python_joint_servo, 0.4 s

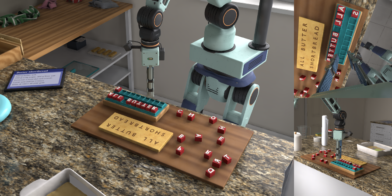R joints 17 21 17 117 -10 44 53, 450 -15 97, 0 -1 -100, -72 -70 1, 34. Torso joints 417. Base. Camera 1244 753 785, -59 -59 -55, -70 72 -2
arm.servo_j([0.291, 0.361, 0.305, 2.038, -0.170, 0.764, 0.921])
arm.gripper.move(0.034)
torso.move(0.417)
base.move(0.000, 0.000, 0.000)

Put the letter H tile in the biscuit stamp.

arm.servo_j([0.108, 0.351, 0.440, 2.076, -0.218, 0.759, 0.822])
